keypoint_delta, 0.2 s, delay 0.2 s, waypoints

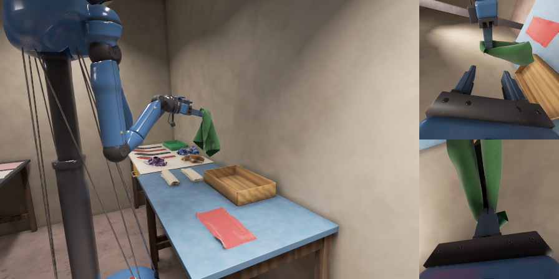R -44 76 1215, 88 31 35, -37 0 93, 2. L -121 49 1364, 65 23 -72, -14 97 18, 58. Base. Camera 541, -1 17 99, 100 4 0

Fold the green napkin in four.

R500499500501502496498502504 L501498499499502499501492501 B500500500
